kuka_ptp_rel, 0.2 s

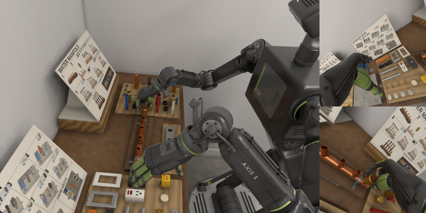R joints 28 28 -26 106 18 -86 33, 531 -220 889, 1 -1 -100, 100 -8 1, 5, tips -1 33 125, 32 63 125, 6 45 70, -10 42 62, -22 41 56. L joints 74 59 -50 107 64 -90 39, 519 299 1113, 0 0 -100, -100 0 0, 96, tips 15 12 123, 21 -106 124, 4 -106 125, -13 -107 122, -28 -104 102. Torso joints 450. Base. Camera 584 650 1635, -11 -76 -64, -99 8 8

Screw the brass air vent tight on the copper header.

R: GRIP(0.0)
R: SET_thumb({thumb_x 6.2, thumb_y 5.0, thumb_z -1.0})
R: SET_index({index_x -3.8, index_y -5.2, index_z -2.0})
